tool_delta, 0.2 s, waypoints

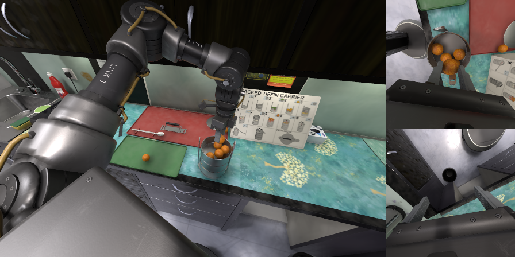R 605 331 -108, 0 100 0, -84 0 54, 110. L 111 426 397, -1 100 0, 55 1 83, 37. Base. Head 33 44. Camera 658, 0 69 72, 100 0 0

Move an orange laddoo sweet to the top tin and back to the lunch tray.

R500500500 L473506519500499493496 B500500500
